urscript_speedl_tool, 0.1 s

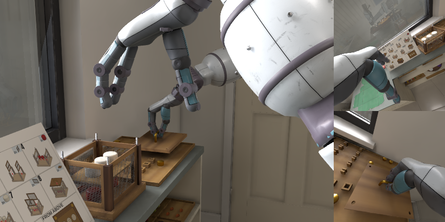R -29 463 1594, -3 100 -6, -86 1 51, 0, tips 21 53 153, 34 67 154, 8 64 154. L -27 133 665, 0 100 -1, 94 0 -33, 119, tips 21 14 152, 30 -130 154, 6 -130 154. Base. Camera 543, 0 23 97, 100 0 0

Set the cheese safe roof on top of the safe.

speedl(in_tool([0.052, -0.009, -0.235, 0.00, 0.00, 0.00]), a=5) # right
rq_move(255) # right
set_thumb([0.000, 0.000, 0.000]) # right
set_index([0.000, 0.000, 0.000]) # right
set_middle([0.000, 0.000, 0.000]) # right
speedl(in_tool([0.000, 0.000, 0.000, 0.00, 0.00, 0.00]), a=5) # left
rq_move(0) # left
set_thumb([0.000, 0.000, 0.000]) # left
set_index([0.000, 0.000, 0.000]) # left
set_middle([0.000, 0.000, 0.000]) # left
set_base([0.000, 0.000, 0.00])
